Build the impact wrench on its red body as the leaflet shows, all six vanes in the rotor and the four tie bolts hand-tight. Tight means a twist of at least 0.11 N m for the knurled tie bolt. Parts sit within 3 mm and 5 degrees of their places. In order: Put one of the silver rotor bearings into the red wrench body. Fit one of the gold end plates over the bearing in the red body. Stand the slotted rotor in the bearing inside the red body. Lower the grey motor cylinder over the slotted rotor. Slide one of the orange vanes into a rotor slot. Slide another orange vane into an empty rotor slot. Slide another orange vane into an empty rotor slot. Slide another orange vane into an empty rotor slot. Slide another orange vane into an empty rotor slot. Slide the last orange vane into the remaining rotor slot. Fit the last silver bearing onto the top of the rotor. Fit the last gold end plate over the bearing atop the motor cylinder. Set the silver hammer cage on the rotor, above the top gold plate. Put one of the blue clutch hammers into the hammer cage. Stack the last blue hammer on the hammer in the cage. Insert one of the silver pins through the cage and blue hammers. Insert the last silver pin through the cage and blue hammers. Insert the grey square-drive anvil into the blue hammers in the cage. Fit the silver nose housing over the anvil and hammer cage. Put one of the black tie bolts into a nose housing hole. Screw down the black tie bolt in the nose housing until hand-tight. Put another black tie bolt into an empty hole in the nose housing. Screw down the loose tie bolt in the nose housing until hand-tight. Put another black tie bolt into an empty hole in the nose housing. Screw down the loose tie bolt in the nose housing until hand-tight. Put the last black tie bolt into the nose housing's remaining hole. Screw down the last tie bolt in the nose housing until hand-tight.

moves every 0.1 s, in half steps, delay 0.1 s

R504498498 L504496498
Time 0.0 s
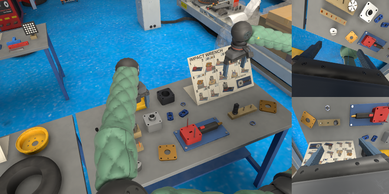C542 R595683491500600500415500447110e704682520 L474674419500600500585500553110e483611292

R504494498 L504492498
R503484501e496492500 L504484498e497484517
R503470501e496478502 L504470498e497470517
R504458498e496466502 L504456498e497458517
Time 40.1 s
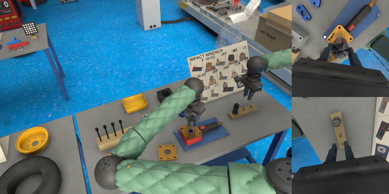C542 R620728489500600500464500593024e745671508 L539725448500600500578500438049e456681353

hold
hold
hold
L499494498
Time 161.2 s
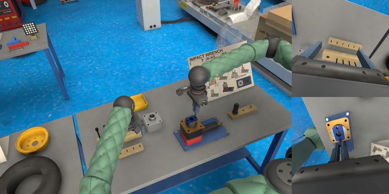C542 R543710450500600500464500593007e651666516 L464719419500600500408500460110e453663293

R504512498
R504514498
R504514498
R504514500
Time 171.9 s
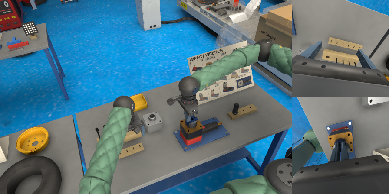C542 R533720446501600500463500593006e640668512 L464719419500600500408500460110e453663293

R504486498
hold
hold
hold
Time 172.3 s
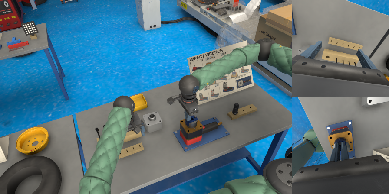C542 R533718446500600500463500593006e640667512 L464719419500600500408500460110e453663293

R502502499497500499500
R503506501
R504508500
R504506498
hold
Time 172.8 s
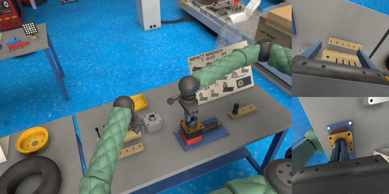C542 R533720446501600499463501593006e641669512 L464719419500600500408500460110e453663293

hold
hold
R502494499
R502488499
R504486498
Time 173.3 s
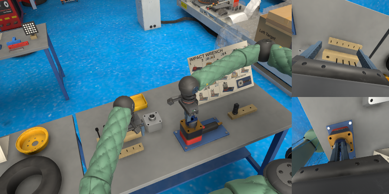C542 R533720446501600499463501593006e640668512 L464719419500600500408500460110e453663293

hold
hold
hold
R504502500
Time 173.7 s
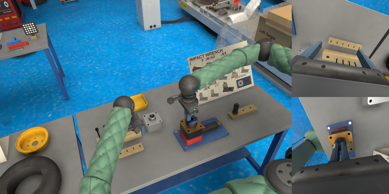C542 R533718446501600499463501593006e641668512 L464719419500600500408500460110e453663293

R504506500498502501500
R504508498
R504506498
R504504498
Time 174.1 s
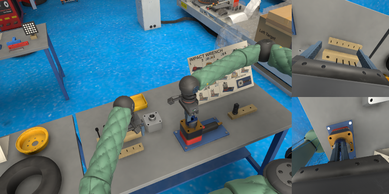C542 R533720446500600499464501593006e641669512 L464719419500600500408500460110e453663293

hold
hold
R504502498499500498517
hold
hold
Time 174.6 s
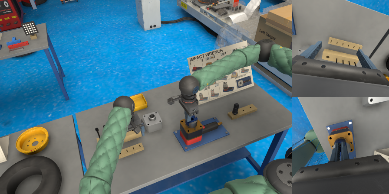C542 R533720446501600499464501593006e641669512 L464719419500600500408500460110e453663293

hold
hold
hold
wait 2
R504480500
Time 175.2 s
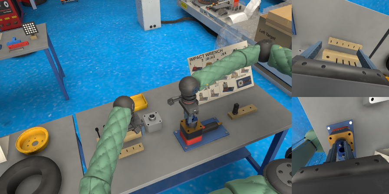C542 R534720446501600498464502593023e641669512 L464719419500600500408500460110e453663293

R509464505
R528464513
R552476524500500500503
R576488537
